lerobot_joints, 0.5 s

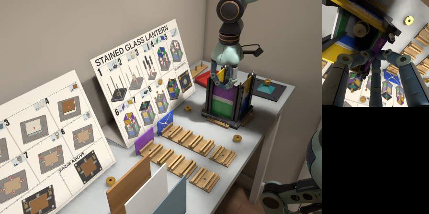R joints -2 3 125 -4 42 -75, 341 2 931, -1 -4 -100, 17 98 -4, 3, tips 0 -11 147, 7 5 146, -6 5 146. Torso joints 216. Base. Camera 158 774 1396, 39 -71 -58, -89 -46 -3
{"j1.pos": -2.1, "j2.pos": 3.1, "j3.pos": 125.3, "j4.pos": -4.1, "j5.pos": 42.3, "j6.pos": -75.2, "grip.pos": 2, "thumb_x.pos": 0.0, "thumb_y.pos": -11.4, "thumb_z.pos": 146.8, "index_x.pos": 7.1, "index_y.pos": 5.3, "index_z.pos": 145.6, "middle_x.pos": -5.6, "middle_y.pos": 5.1, "middle_z.pos": 146.1, "t1.pos": 216.1, "forward.pos": 0.0, "left.pos": 0.0, "turn_left.pos": 0.0}

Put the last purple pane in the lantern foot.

{"j1.pos": -2.1, "j2.pos": 3.2, "j3.pos": 125.3, "j4.pos": -4.1, "j5.pos": 42.2, "j6.pos": -75.2, "grip.pos": 9, "thumb_x.pos": 0.0, "thumb_y.pos": -15.4, "thumb_z.pos": 146.8, "index_x.pos": 12.1, "index_y.pos": 7.9, "index_z.pos": 145.4, "middle_x.pos": -12.5, "middle_y.pos": 7.7, "middle_z.pos": 145.9, "t1.pos": 216.0, "forward.pos": 0.0, "left.pos": 0.1, "turn_left.pos": 0.0}
